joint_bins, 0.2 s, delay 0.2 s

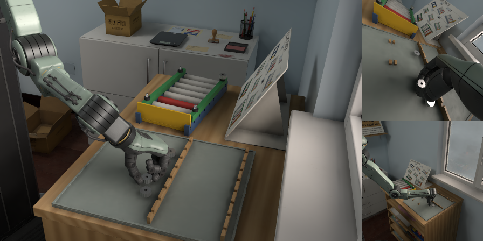R joints 18 28 63 38 -88 -85, 653 -56 28, 1 2 -100, 40 92 2, 21, tips 19 36 148, 31 75 150, 8 75 149, -13 48 74. Torso joints 758. Base. Camera 1153 -718 668, -45 74 -49, 84 54 4

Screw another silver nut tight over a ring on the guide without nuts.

128 127 134 128 124 131 13 128 128 128 128 128 128 128 128 128 128 128 127 128 128 128 128
